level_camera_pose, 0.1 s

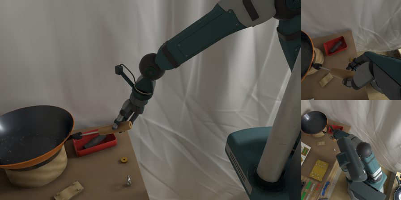R -101 466 591, -61 66 -44, 25 69 68, 23, tips 16 26 124, 25 64 126, 6 63 125. Base. Camera 1468, 0 52 85, 100 -1 0
R475616398439566456525569568023t500500500i500500500m500500500 B500500500

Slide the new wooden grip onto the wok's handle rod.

R468619399439565456525569568008t502517495i498489497m499493497
